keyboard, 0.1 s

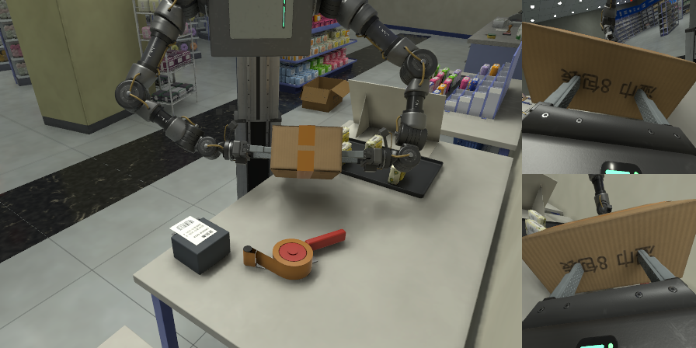R 33 542 1093, 99 2 -13, -9 -59 -80, 98. L 262 540 1064, -99 2 11, 10 58 81, 98. Base. Camera 1494, 0 49 87, 100 0 0

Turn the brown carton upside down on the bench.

R> f4 w1 i4 L> d1 f5 w1 i4 l1
